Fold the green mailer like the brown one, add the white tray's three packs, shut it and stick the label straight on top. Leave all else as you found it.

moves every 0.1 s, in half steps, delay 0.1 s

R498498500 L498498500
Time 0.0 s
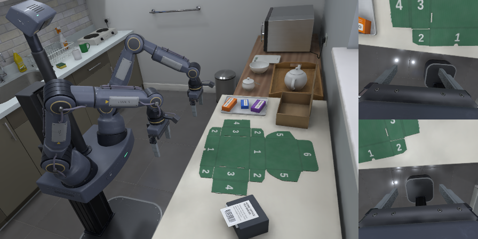C533 R461674462500600500467500406110e394587432 L501692556500600500467500406110e434593566

R498494500 L498492498
R498480500e502482500 L498478498e502482500
R496462498e500464500 L498462498e502464500
R496450498e500454500 L498448500e500454500
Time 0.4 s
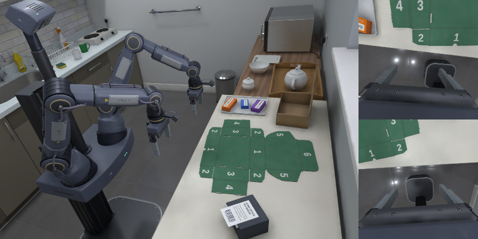C533 R461671463500600500467500406110e394586432 L501689556500600500467500406110e434592566

R496448498e500456500 L496448500e498456498
R498450500e500458500 L498450500e500456498
R498456500e502458500 L498454500e502458500
R498466500e504460500 L498464498e506460500
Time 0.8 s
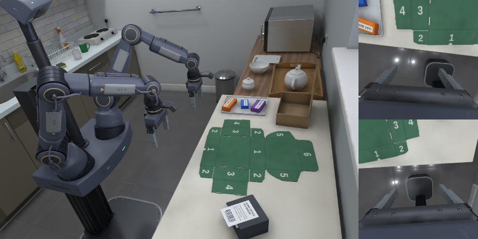C533 R461660463500600500467500406110e394576432 L501679556500600500467500406110e434582566

R498480498e506472500 L498480498e508472500
hold
hold
hold
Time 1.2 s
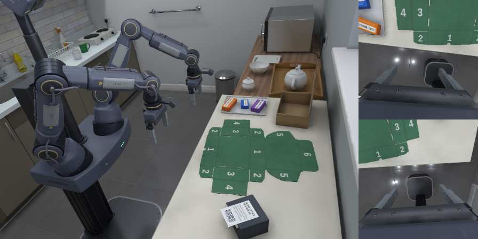C533 R461657462500600500467500406110e394570432 L501676556500600500467500406110e435576566

hold
hold
B502503500
B508511499
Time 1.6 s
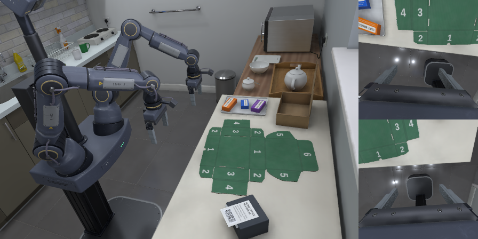C533 R461657462500600500467500406110e394570432 L501675556500600500467500406110e434576566

B516522497
B523531496
B530539496
B535546495
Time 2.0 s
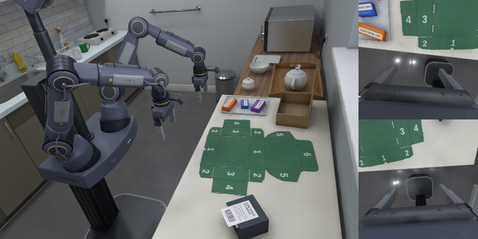C533 R471657468500600500466500406110e402571437 L512675562500600500466500406110e443576571

B537550494
B538552494
B538552495
B537549495
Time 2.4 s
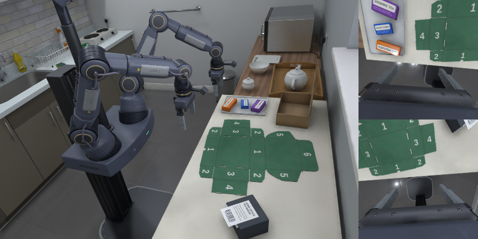C533 R493657482500600500465500406110e423570451 L535675574500600500465500406110e466576584

B534545495
B530540495
B523532496
B516522498
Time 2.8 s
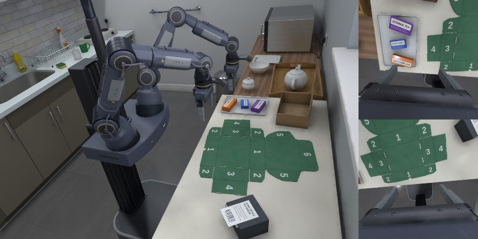C533 R512657493500600500463500407110e442570464 L556676585500600500463500407110e487576596

B509512499
hold
hold
hold
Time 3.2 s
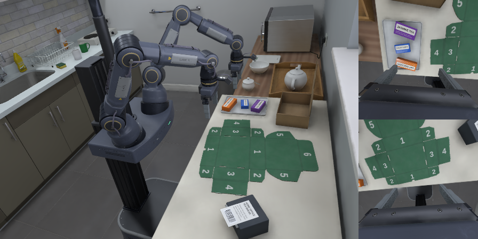C533 R516657495500600500463500407110e448570467 L560675587500600500463500407110e494576600

hold
L500500502
hold
hold
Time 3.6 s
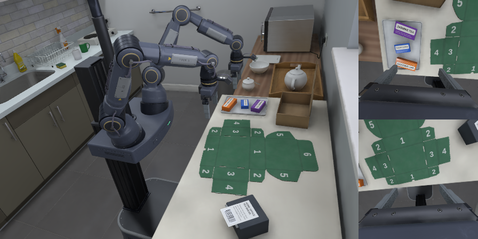C533 R516657495500600500463500407110e448570468 L560675587500600500463500407110e494576600

hold
R488538480502498500460 L474526478498498500460
R480578460504494498460 L452554456498494500460
R476600448504494498460 L438568444498494500460
R478594450504494498460 L440564444496494500500
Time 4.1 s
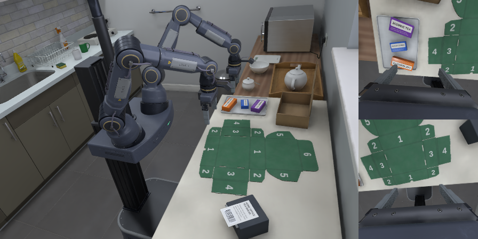C533 R514665491500600501465501406103e449571465 L555681583500600499465499406110e494576599

R476592454504494498460 L442566448496494502460
R476596452504494498465 L440568448496494502460
R476598450504494498500 L440566446496494502468
R476596452502492498500 L440564446496492500500
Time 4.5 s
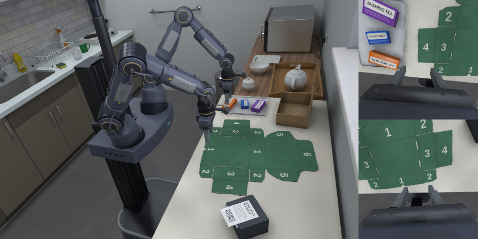C533 R510686481501600504469504405046e453576459 L543696572499600497469497405058e497577594

R476594452502494498500 L442566446496492500500
R476594452504494498500 L440566446496494500500
R478594452504494498500 L442566448496494502500
R478588456502494500500 L446560452496494502500
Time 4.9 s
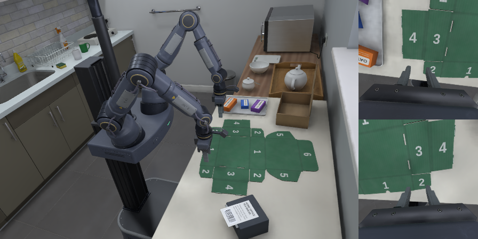C533 R505706471502600506474507404040e460585453 L531710560499600494474494404040e504581585

R486556472502496500500 L464538470
hold
hold
L498498502
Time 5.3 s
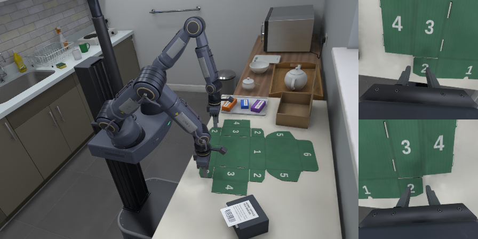C533 R503719465502600508477509403040e464592447 L524719553498600492477492403040e508586577

hold
hold
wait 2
R496498502
hold
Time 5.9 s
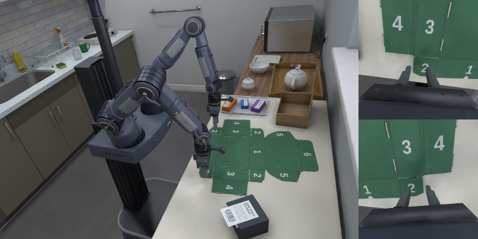C533 R503719465502600508477508403040e464592448 L524718553498600492477492403040e508586577

R498498500
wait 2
R496510502 L496510500
R496524502 L496522498
R496530504 L496530498
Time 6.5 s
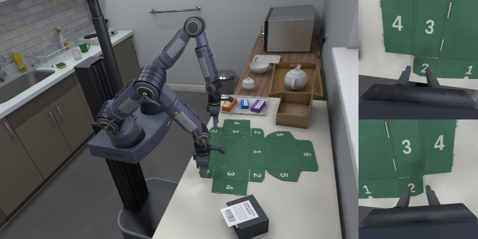C533 R502719465502600508477508403040e465593448 L524719553498600492477492403040e509586577

R498526504 L498526498
R498516506 L496516496
R500506508498500498500 L496506492
R500500510 L496500490
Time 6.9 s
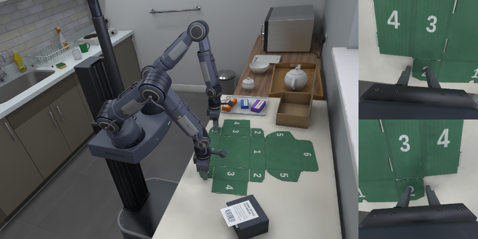C533 R502725466502600508477508403040e468596449 L523725553498600492477492403040e512590574

R500500512 L496500492
hold
R500500506502500500500
hold
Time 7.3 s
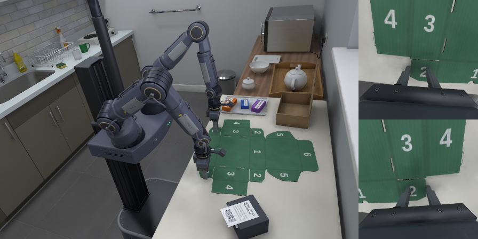C533 R502725467502600507477507403041e469596451 L523725552498600493477492403041e512591572

hold
R500496506 L498496496
R496492504 L496494494500502500500
R476492502502504500500 L488494488500506500500
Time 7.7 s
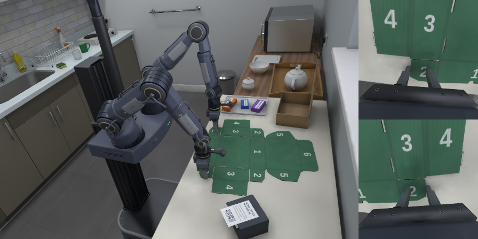C533 R503725467502600507476507403041e469596451 L523725552498600493477493403041e512591572

R456496498502510500500 L480496480498510500500
R446498496502512500500 L478496476498512500500
R446498496502512498500 L478498474498514500500
R446498496502512500500 L480500474498512500500
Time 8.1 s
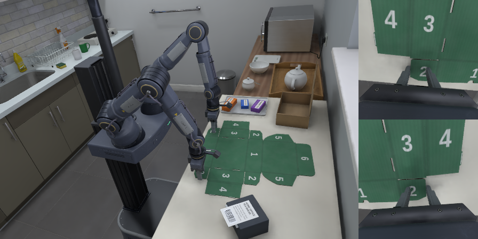C533 R495724466502600507471507405041e467593451 L520724549498600493471493405041e511590569

R450498496500512500500 L480498476498512500500
R470496500498508500500 L486494482500508498500
R488490504496502502500 L492490490504504498500
R498478508492500504500 L496480492508500496500
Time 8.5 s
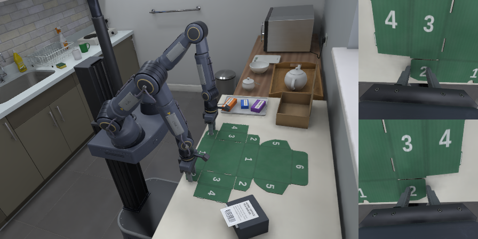C533 R486724464503600506464506407041e465590453 L517724545498600494464494407041e509589564

R502468512490500504500 L496468488508500494500
R506462518e482472522 L492460484506500496500
R508458524e474474504 L490458478
R510460528e474476502 L486462472
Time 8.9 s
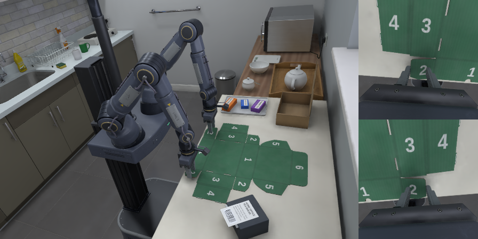C533 R486718465500600499463499407041e464585460 L517718544501600501464501407041e502584558

R510466530e482482506 L486468470
R508480522e490490504 L490480478
R504494512e498498500
Re500502496
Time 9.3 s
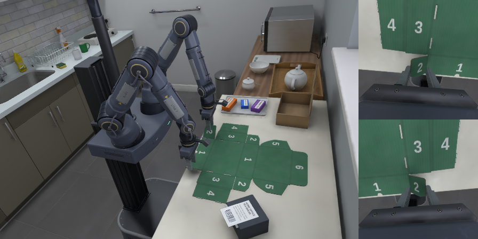C533 R488711470500600499463499407041e460580462 L515711539501600502464502407041e497579558

hold
R500500502504500498500 L498500498494500502500
R494498490514500494500 L502498510484500506500
R488498474526500490500 L508498526474500510500
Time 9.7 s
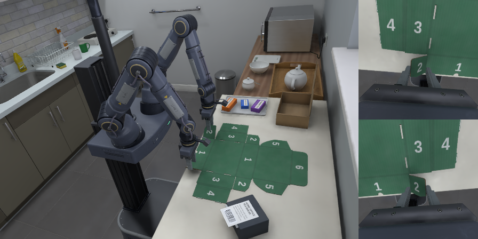C533 R488711470500600501464501407040e459580461 L515711539500600500464500407041e497579559

R484516462532500488500 L514514540468500512500
R484536462530500486500 L514536540468500512500
R490550476526500488500 L510550526472500510500
R496548492520500492500 L502550508480500506500
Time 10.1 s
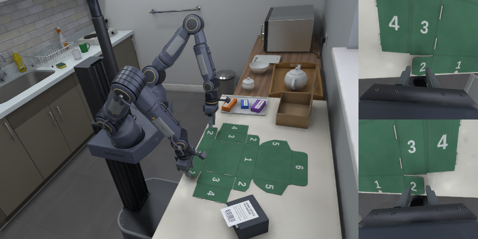C533 R485716462509597522465524409040e450587438 L518716547491597478465477409040e508585584

R502532508512500496500 L496532492490500504500
R504514516 L490514486496500502500
R504494520 L490494484
R504482520 L490482484
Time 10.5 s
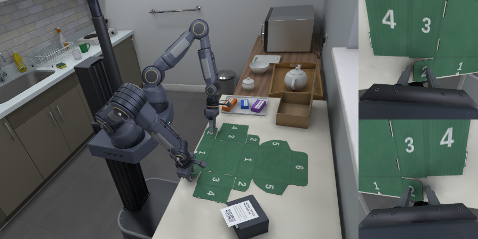C533 R486722464511595529466531411040e449596428 L517722545489595471465469411040e514594592

R506472520 L490472482
R506464522 L488466478
R508464530 L486464472
R512466536 L484466466
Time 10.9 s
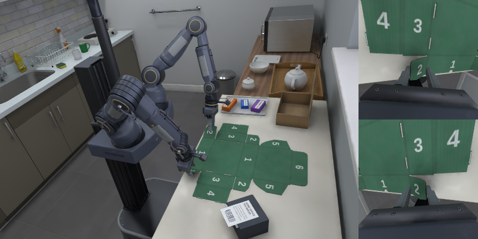C533 R487716468511595528465531411040e449592432 L516716541489595472465470411041e511590589

R514470542 L482472460
R516474544 L482474458
R514482542 L482480458
R514488542 L482488458
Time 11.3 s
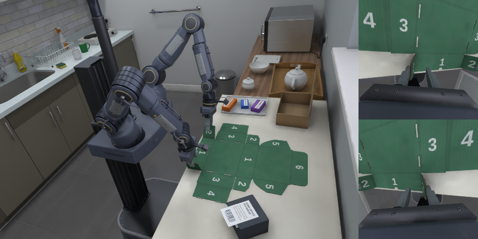C533 R490710476511595529465531411040e450587438 L512710533489595472465470411040e507585584

R514494540 L482496460
R514502540 L484502462
R514508540 L484508462
R512514538 L484516464
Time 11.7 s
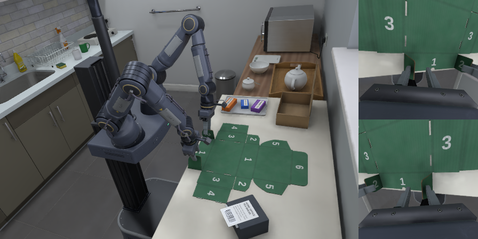C533 R494710485511595529465531411040e455586444 L509710524489595472465470411040e506584577

R512522536 L486522466
R510526532 L486526470
R508530524 L488530476
R506532520 L490532480
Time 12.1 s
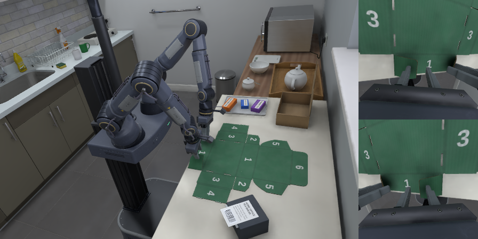C533 R496714492511595529465531411040e462588450 L506715517489595472465470411040e508587568

R504532516 L492530486
R502526510 L494526492
R500514506
L498504500
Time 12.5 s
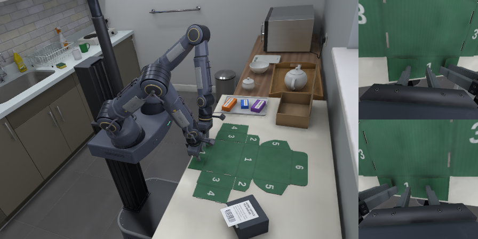C533 R497721494511595529465531411040e469593453 L505721515489595472465470411040e511592561

hold
hold
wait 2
Le496498490
hold
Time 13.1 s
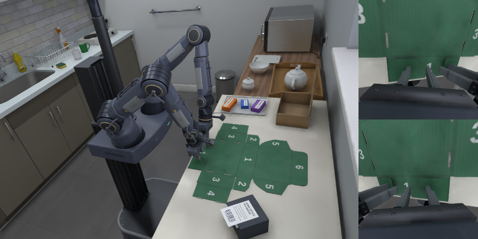C533 R497721494511595529465531411040e469593454 L505721515489595472465470411040e511592561

Le492498484
hold
R498498498498500498484 L500498500500500498484e490494484
R494484488488500492500 L504482512502500486500e472474484
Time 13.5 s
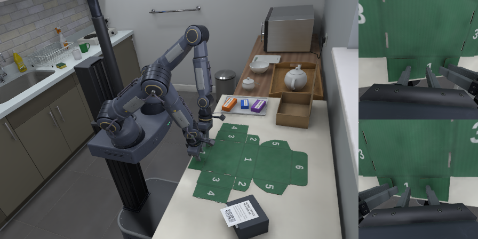C533 R497721494512595529465531411040e469594454 L505721515489595472465470411040e509591558

R488466476478502484500 L506466524504498472500e448452482
R484458470472502478500 L508460536504498466500e438448480
R482466464472504476500 L512466538506496464500e442458476
R484476462472504476500 L514476540506496464500e452472472
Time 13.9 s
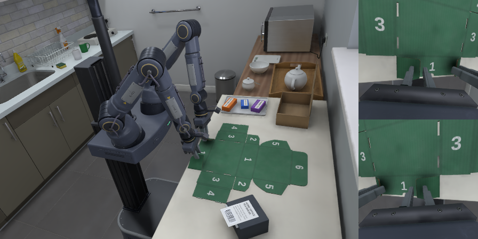C533 R495714489523596514468521408024e466584468 L507714520508596474461479410024e500583555

R484484464472506476500 L514484542506494462500e464486466
R482492466472506476500e506514646 L508492538504494462500e478502458
R480500470472506474500e516538644 L504502536502494464500e492520448
R480508472474506474500e522562634 L504508534502494464500e502538436
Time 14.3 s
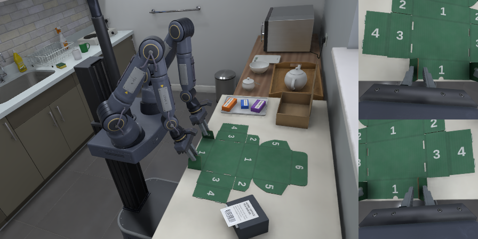C533 R491712482540592494467509406024e465580495 L510712528534591478461492408024e493580549

R480508474474508474500 L502508530502494464500
R486504482484506484500 L500502518500496476500
R492502492492502492500 L498500508
hold
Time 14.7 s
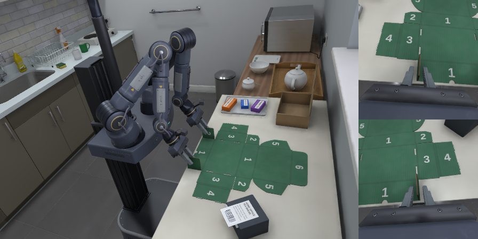C533 R488713477552583479463500407024e468593519 L510713533552583480463500407024e493588536

hold
hold
R498498502502500500476 L498498500500500500476
hold
hold
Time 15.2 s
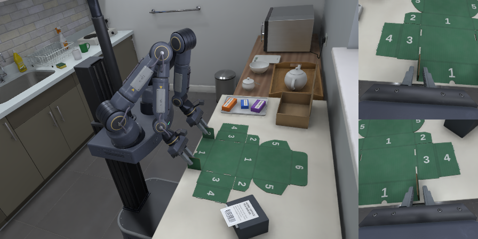C533 R488713477553583479463500407024e469594520 L510713533552583480463500407024e494588536

hold
hold
hold
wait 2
R506496498506500516500 L506494498506500514500
